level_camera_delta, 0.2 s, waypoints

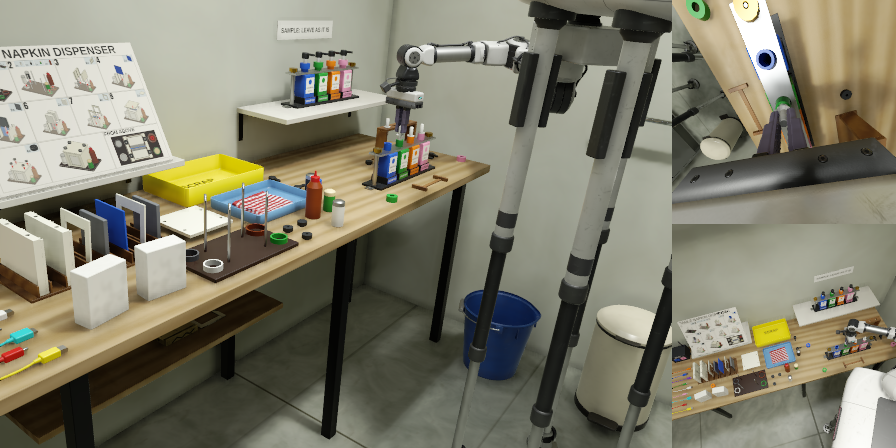R 239 414 1867, 0 100 -1, -75 0 66, 10. Base. Camera 581, 3 38 93, 100 -8 0

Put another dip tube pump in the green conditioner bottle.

R500512500501500499490 B500500500
